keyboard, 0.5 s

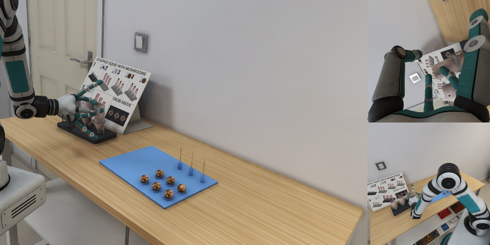R -298 404 1177, 81 14 57, -59 18 79, 54, tips 0 -36 147, 105 -34 136, 20 28 146, -21 28 146, -105 -34 135. Base. Camera 1372, 4 34 94, 99 -11 0

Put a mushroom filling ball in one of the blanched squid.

> d49 r11 s51 k19 e6 j1 index 5 -1 -5 little -2 -1 -2
